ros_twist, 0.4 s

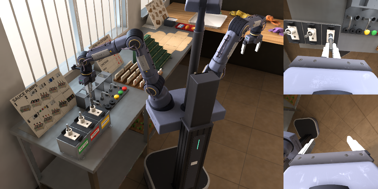R 182 -567 377, 0 0 -100, 0 -100 0, 110. L 166 586 300, 0 0 -100, 71 -71 0, 11. Base. Camera -1102 655 1232, 75 -24 -62, -30 -95 0

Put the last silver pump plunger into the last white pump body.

right_twist: {linear: {x: 0.000, y: 0.000, z: 0.000}, angular: {x: 0.00, y: 0.00, z: 0.00}}
right_gripper: {position: 0.110}
left_twist: {linear: {x: -0.001, y: 0.000, z: -0.042}, angular: {x: 0.00, y: 0.00, z: 0.00}}
left_gripper: {position: 0.000}
cmd_vel: {linear: {x: 0.000, y: 0.000}, angular: {z: 0.000}}
